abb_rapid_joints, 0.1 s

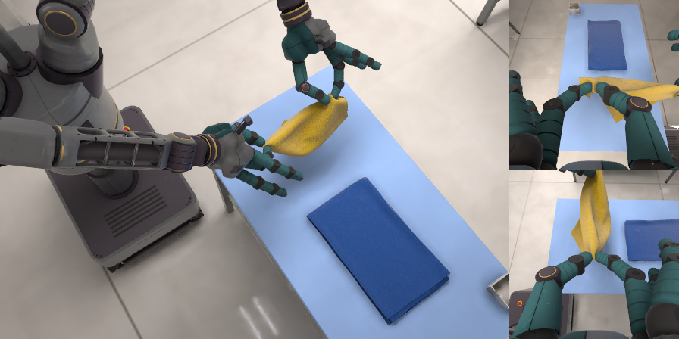R joints -22 62 21 95 3 13 26, 559 475 1065, -1 67 -74, 100 2 1, 4, tips 0 -19 231, 37 145 221, 0 14 234, -37 145 221. L joints 54 20 -11 112 -100 -36 135, 537 731 1097, 71 0 -70, 0 -100 0, 5, tips 0 18 232, 37 -158 212, 0 -15 235, -37 -156 214. Torso joints 213. Camera 1093 176 2396, -34 17 -93, 54 84 -5
T_ROB_R: MoveAbsJ [-21.8,62.0,21.0,95.3,3.0,13.0,26.1], vmax, fine, tool0;
T_ROB_R: g_MoveTo 4.5;
T_ROB_R: Set_thumb [0.0,-18.8,231.3];
T_ROB_R: Set_index [36.8,144.6,221.3];
T_ROB_R: Set_middle [0.0,14.0,233.7];
T_ROB_R: Set_ring [-36.8,145.2,221.2];
T_ROB_L: MoveAbsJ [54.2,20.3,-10.5,112.0,-100.4,-35.8,135.0], vmax, fine, tool0;
T_ROB_L: g_MoveTo 5.2;
T_ROB_L: Set_thumb [0.0,18.4,232.5];
T_ROB_L: Set_index [36.8,-158.2,211.9];
T_ROB_L: Set_middle [0.0,-15.1,235.2];
T_ROB_L: Set_ring [-36.8,-155.6,214.2];
Set_torso [213.3];

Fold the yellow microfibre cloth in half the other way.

T_ROB_R: g_MoveTo 1.3;
T_ROB_R: Set_thumb [0.0,-18.0,230.4];
T_ROB_R: Set_index [36.9,144.7,221.2];
T_ROB_R: Set_middle [0.0,12.5,233.3];
T_ROB_R: Set_ring [-36.9,145.1,221.3];
T_ROB_L: g_MoveTo 0.0;
T_ROB_L: Set_thumb [0.0,15.9,231.4];
T_ROB_L: Set_index [36.9,-157.9,212.2];
T_ROB_L: Set_middle [0.0,-12.1,234.1];
T_ROB_L: Set_ring [-36.9,-160.2,210.1];
